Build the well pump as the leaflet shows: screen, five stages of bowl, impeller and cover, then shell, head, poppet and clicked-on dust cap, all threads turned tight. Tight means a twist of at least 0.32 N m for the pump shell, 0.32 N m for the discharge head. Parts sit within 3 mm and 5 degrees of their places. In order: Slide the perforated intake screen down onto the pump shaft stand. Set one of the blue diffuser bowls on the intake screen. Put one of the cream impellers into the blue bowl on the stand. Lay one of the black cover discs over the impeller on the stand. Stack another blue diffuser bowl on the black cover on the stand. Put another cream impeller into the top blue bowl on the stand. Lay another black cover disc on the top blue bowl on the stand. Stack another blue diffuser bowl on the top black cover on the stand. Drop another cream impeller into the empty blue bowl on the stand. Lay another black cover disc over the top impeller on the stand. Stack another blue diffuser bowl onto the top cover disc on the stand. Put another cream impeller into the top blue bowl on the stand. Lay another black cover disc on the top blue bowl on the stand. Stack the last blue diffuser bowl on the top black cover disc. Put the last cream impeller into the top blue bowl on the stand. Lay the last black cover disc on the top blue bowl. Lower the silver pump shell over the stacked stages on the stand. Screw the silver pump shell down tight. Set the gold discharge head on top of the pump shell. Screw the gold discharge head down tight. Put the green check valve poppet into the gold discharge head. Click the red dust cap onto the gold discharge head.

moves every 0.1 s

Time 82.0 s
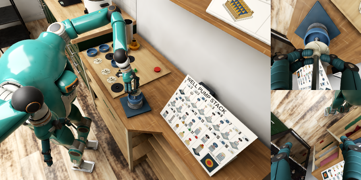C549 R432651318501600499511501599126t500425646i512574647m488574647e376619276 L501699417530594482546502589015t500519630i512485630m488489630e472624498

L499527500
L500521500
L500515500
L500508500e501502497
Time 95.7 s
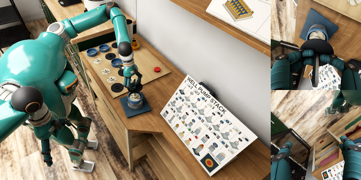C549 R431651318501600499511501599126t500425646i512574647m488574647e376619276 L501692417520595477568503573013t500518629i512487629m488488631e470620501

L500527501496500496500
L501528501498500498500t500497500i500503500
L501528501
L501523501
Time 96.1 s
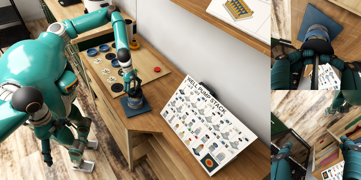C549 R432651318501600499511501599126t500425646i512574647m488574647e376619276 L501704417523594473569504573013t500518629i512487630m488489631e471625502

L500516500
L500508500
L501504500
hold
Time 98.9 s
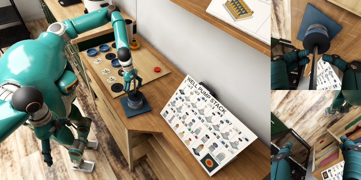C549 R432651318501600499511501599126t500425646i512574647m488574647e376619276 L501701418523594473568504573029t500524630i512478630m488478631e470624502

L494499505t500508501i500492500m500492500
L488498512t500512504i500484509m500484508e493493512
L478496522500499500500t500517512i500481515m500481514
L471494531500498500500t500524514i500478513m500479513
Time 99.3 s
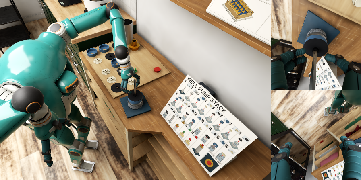C549 R432651318501600499511501599126t500425646i512574647m488574647e376619276 L496700423524594474568504573054t500535635i512464639m488464638e468622508

L471495540500496500500t500525511i500480508m500480508
L476499547500494500500t500519505
L483502551500491500500i500489501m500489501e464495540
L489504553501489500500e462495537
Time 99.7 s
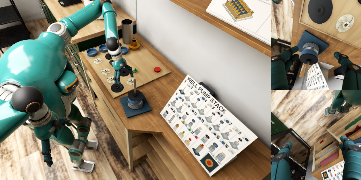C549 R432651318501600499511500599126t500425646i512574647m488574647e376619276 L486699442527593475561503579099t500560646i512444647m488444647e455620525

L492504554501488501500e460498533
L493505554501488501500e457498532
L493505554501488500500e455497528
L493504554501488500500
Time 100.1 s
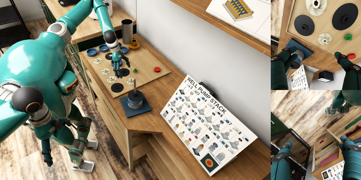C549 R432651318501600499511500599126t500425646i512574647m488574647e376619276 L483701465530594481546503589103t500560646i512441647m488441647e436619539

L492504555501487500500
L492505554501488500500
L493505554501488500500
L494504554500487500500
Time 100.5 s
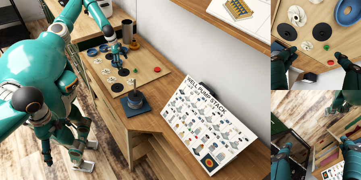C549 R432651318501600499511501599126t500425646i512574647m488574647e376619276 L480703489533594488529502596103t500560646i512441647m488441647e416618547

L493504554500487500500
L493504554501488500500
L493505554501488501500e468500502
L493505554501488501500e472500500
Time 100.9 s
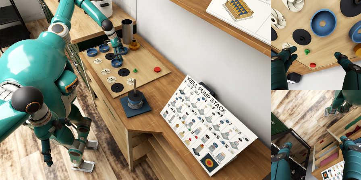C549 R432651318501600499511501599126t500425646i512574647m488574647e376619276 L478704510534594494513502599103t500560646i512441647m488441647e400616549

L493504554501488500500e476498499
L493504555501488500500e480497498
L494503554501487500500e484499499
L492507553501488501500e490499499
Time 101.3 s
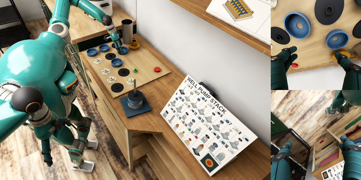C549 R432651318501600499511501599126t500425646i512574647m488574647e376619276 L475707536534594502493501600103t500560646i512441647m488441647e392615549

L494509550501489500500
L494516545501490500500
L496521528500493500500
L499522512
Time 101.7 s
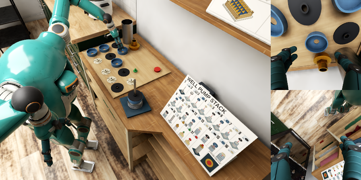C549 R432651318501600499511501599126t500425646i512574647m488574647e376619276 L473711553533594507480500598103t500560646i512441647m488441647e392615549

L500515503
hold
hold
L500500500
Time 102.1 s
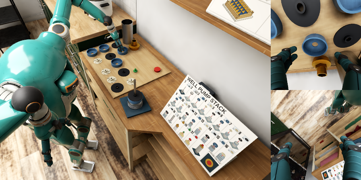C549 R432651318501600499511501599126t500425646i512574647m488574647e376619276 L473717555533594507479500598103t500560646i512441647m488441647e395616549

hold
hold
hold
L502505499
L504510499
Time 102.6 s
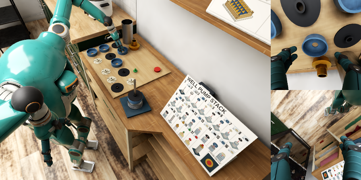C549 R432651318501600499511501599126t500425646i512574647m488574647e376619276 L473718555533594507479500598103t500560646i512441647m488441647e396616549

L506517500
L506521500
L504520499
L502516500
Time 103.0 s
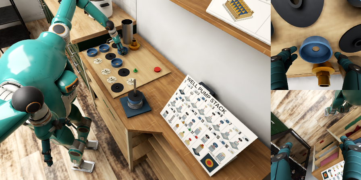C549 R432651318501600499511501599126t500425646i512574647m488574647e376619276 L475725555533594507479500598103t500560646i512441647m488441647e403618549

L500509500
hold
L500500500
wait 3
Lt500490500i500509500m500509500
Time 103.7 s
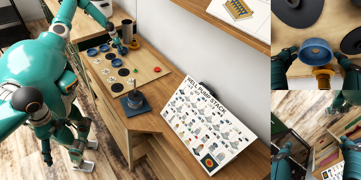C549 R432651318501600499511501599126t500425646i512574647m488574647e376619276 L475728555533594507479500598103t500560646i512441647m488441647e405618549

Lt500486500i500512500m500512500
Li500512500m500512500
Li500506500m500505500
Lt500508500i500501500m500501500
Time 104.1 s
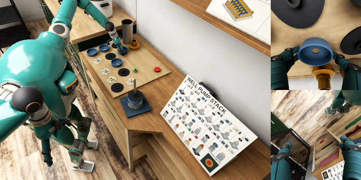C549 R432651318501600499511501599126t500425646i512574647m488574647e376619276 L475728555533594507479501598083t500550646i512450646m488450646e405618549

Lt500502500i500504500m500505500
Lt500495500i500508500m500508500
Lt500485500i500515500m500514500
hold
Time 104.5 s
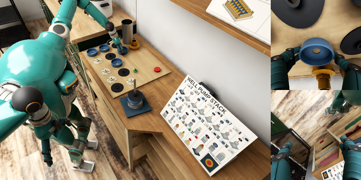C549 R432651318501600499511501599126t500425646i512574647m488574647e376619276 L475727555533594507479501598081t500552646i512454646m488454647e405618549

Lt500486500i500513500m500514500
L500498500t500485499m500513499
L500494500
L500486500
L500478500
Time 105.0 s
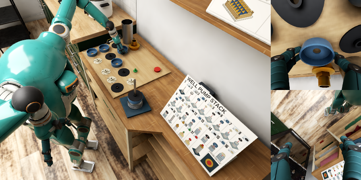C549 R432651318501600499511501599126t500425646i512574647m488574647e376619276 L475725555533594507478500598081t500552645i512455647m488455647e403617549

L501471494501501500500
L503466483500504500500e479497499
L506467470500507500500e483499499
L508473458500510500500e493500499
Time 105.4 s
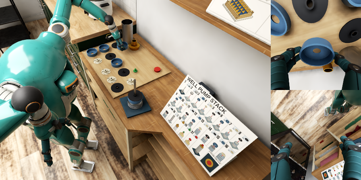C549 R432651318501600499511501599126t500425646i512574647m488574647e376619276 L477711548534594506484500599081t500552645i512455647m488455647e394616549

L509479452500511500500e501500500
L510480451500511500500e506501501
L510480451500512500500
L510480451500512500500
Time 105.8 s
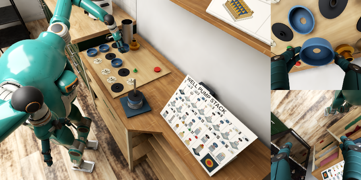C549 R432651318501600499511501599126t500425646i512574647m488574647e376619276 L480702527534594500501499600081t500552645i512455647m488455647e396616549

L510480451499511500500
L510479451499511500500
L510479451500512500500
L509480451500512500500
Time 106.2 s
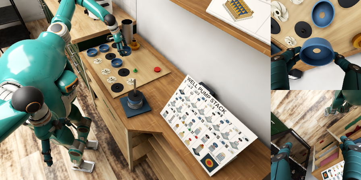C549 R432651318501600499511501599126t500425646i512574647m488574647e376619276 L484693506534594494518499598081t500552645i512455647m488455647e405616549

L509480451500511500500
L509480451500511500500
L510480451499512500500
L510480451499512501500
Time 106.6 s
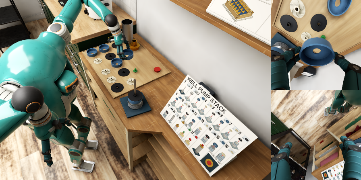C549 R432651318501600499511501599126t500425646i512574647m488574647e376619276 L488685484533594489534500594081t500552645i512455647m488455647e420615545

L510479451500511500500
Re500501500 L510479451500511500500e539491480
L510480452500512500500
L510479451500512500500
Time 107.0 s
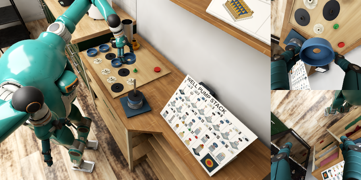C549 R432651318500600499511501599126t500425646i512574647m488574647e376619276 L491677466530594484548500588081t500552645i512455647m488455647e437612537

L509480450499511500500
L509481451499511500500
L510483450499510500500e533491465
L510487449500508500500e532490461
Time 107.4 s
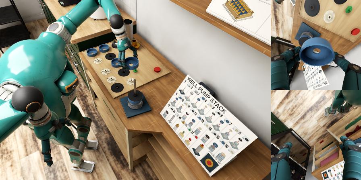C549 R432651318501600499511501599126t500425646i512574647m488574647e376619276 L496668442526594478563500578081t500552645i512455647m488455647e452609523

L510492450500505499500e530493460
L509498454500503499500e526497462
L507500463e520499468
L505499473499501500500e512498477
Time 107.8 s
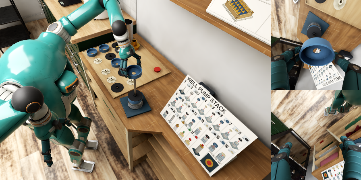C549 R432651318501600499511501599126t500425646i512574647m488574647e376619276 L499666422526594478567499574081t500552645i512455647m488455647e463607507

L503502485
L501500493
hold
hold
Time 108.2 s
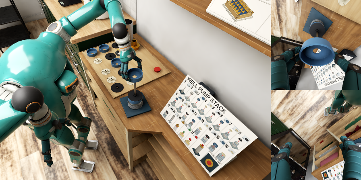C549 R432651318501600499511501599126t500425646i512574647m488574647e376619276 L500666418525594477567500574081t500552645i512455647m488455647e465607503

hold
hold
L501505500
L501512500500500501500
L500524500
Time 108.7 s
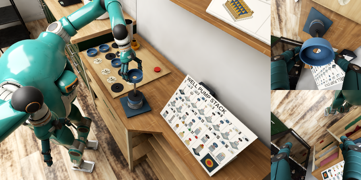C549 R432651318501600499511501599126t500425646i512574647m488574647e376619276 L500668418525594477567500574081t500552645i512455647m488455647e465608503

L500532500
L500538500
L500540500
L499541501
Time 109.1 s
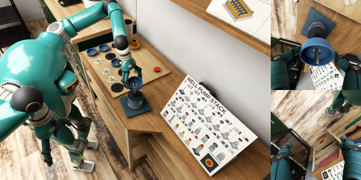C549 R432651318501600499511501599126t500425646i512574647m488574647e376619276 L500684418524594477567501574081t500552645i512455647m488455647e468615503

L500540501e506517498
L500536500e506515497
L500529499e505514497
L500520500e503511498
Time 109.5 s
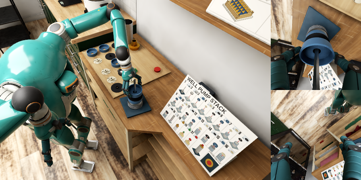C549 R432651318500600499511501599126t500425646i512574647m488574647e376619276 L500700418524594477567501574081t500552645i512455647m488455647e471622501

L500512501
L500509500
L500508500
hold
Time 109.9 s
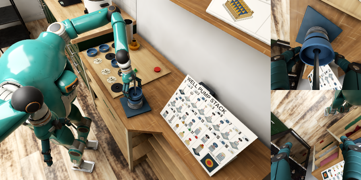C549 R432651318501600499511501599126t500425646i512574647m488574647e376619276 L500704418524594477567501574081t500552645i512455647m488455647e471625501

L500502500
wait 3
Lt500492501i500505500m500506500
Lt500499500i500500501m500500501
Lt500502500i500499500m500499500
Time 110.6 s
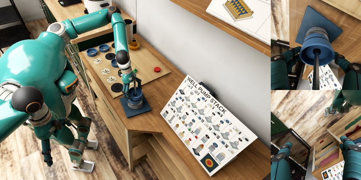C549 R432651318501600499511501599126t500425646i512574647m488574647e376619276 L500705418524594477567501574082t500553645i512454647m488454647e471625501

Lt500503500i500497500m500497500
Lt500504500i500497500m500497500
Lt500507500i500491500m500491500
Lt500503500
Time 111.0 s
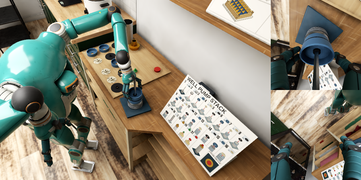C549 R432651318501600499511501599126t500425646i512574647m488574647e376619276 L500705418524594477567501574088t500556645i512451647m488451647e471625501

Lt500501500
Lt500498500
hold
L500497500
L500492500
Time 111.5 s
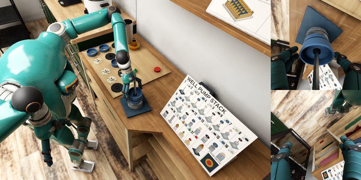C549 R432651318501600499511501599126t500425646i512574647m488574647e376619276 L500704418524594477567501574096t500557645i512444647m488444647e471625501

L500487500
L500484500
L500486500
L500492500
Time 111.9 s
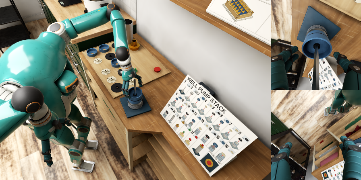C549 R432651318501600499511501599126t500425646i512574647m488574647e376619276 L500698418524594477567501574096t500557645i512444647m488444647e470622502

hold
hold
hold
hold
L494499504t500491500i500507500m500507500
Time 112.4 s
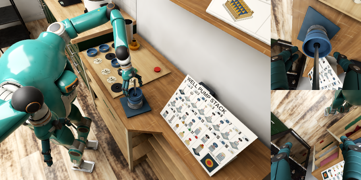C549 R432651318501600499511501599126t500425646i512574647m488574647e376619276 L500698418524594477567501574096t500557645i512444647m488444647e470622502

L488497511t500487500i500511500m500511500
L478496521500500501500t500488499i500511499m500511499
L472496531501499502500t500493498i500511494m500511494e482490529
L475502541503496503500t500496497i500512488m500512488e479492531
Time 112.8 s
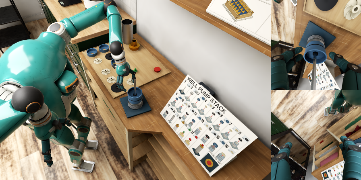C549 R432651318501600499511501599126t500425646i512574647m488574647e376619276 L490696429523595478566501575069t500544644i512459644m488458644e465619510

L484509547505494506500t500497496i500512485m500513485e479497530
L495516549507492508500t500495493i500511489m500511489e482501526
L503520549508491510500t500490489i500509494m500509494e487505518
L507521549508491511500t500489488i500503498m500503498e489506515
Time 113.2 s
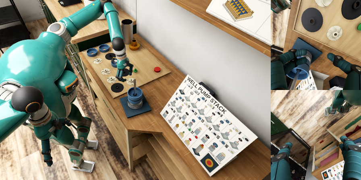C549 R432651318501600499511501599126t500425646i512574647m488574647e376619276 L488702447515598488558501581050t500538637i512471631m488471631e458620521

L508522548507491511500t500491492i500504500m500504500e491507512
L507527544506491509500t500494496i500502500m500502500e495509508
L506530538506492508500t500498502i500501500m500501500
L504529524504496505500t500504505i500503499m500503499
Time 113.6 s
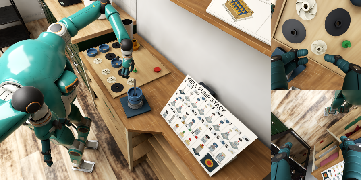C549 R432651318501600499511501599126t500425646i512574647m488574647e376619276 L491715468501600500546500589038t500529630i512474631m488474631e455624526

L502524509501499502500t500506502i500501500m500501500
L500515501t500496498
Lt500491495i500502499m500502499
L500500500t500499498i500499500m500499500
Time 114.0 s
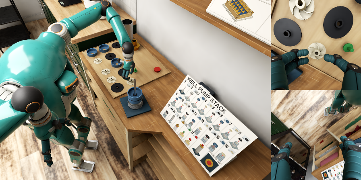C549 R432651318501600499511501599126t500425646i512574647m488574647e376619276 L491720469500600500546500589034t500526629i512476630m488476630e456627525

L500501500t500499499i500499500m500499500
hold
hold
Lt500499500
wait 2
L502504499
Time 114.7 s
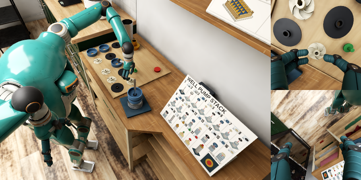C549 R432651318501600499511501599126t500425646i512574647m488574647e376619276 L491720469500600500547500589035t500527629i512474630m488475630e456627525

L505510499
L507517498
L508520498
L506520498
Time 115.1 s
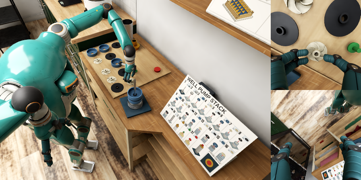C549 R432651318501600499511501599126t500425646i512574647m488574647e376619276 L493726468500600500547500588035t500527629i512474630m488475630e459631523

L502516499
L500509500
hold
L500501500
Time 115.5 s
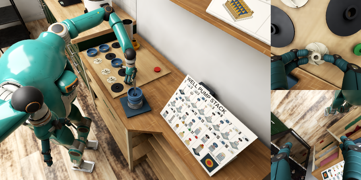C549 R432651318501600499511501599126t500425646i512574647m488574647e376619276 L494731468500600500547500589035t500527629i512475630m488475630e460633522

hold
hold
Lt500495500i500504500m500505500
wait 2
Li500504501m500505501
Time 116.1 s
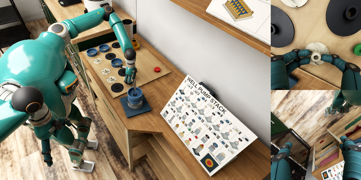C549 R432651318501600499511501599126t500425646i512574647m488574647e376619276 L494731468500600500547500589027t500522629i512478630m488479630e460633522

Lt500498501i500504501
Li500504501m500505501
Lt500497500i500505500m500505500
Lt500496500i500505500m500505500
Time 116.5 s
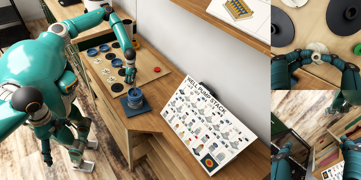C549 R432651318501600499511501599126t500425646i512574647m488574647e376619276 L494731468500600500547500589019t500520629i512483630m488485631e460633522

Li500505500m500505500
L500501500t500501500i500505500m500502500
Lt500500499i500501499m500501499
Lt500498498m500502498
L500499500m500501499
L500494500t500496499i500502500m500502500
